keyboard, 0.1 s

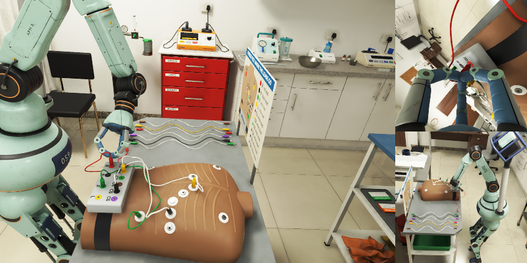R -231 483 643, -13 65 -74, 94 32 12, 0, tips 0 -9 133, 6 3 130, -7 6 133. Base. Camera 631, 3 50 86, 100 -6 0

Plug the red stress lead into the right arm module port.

> f2 s1 x1
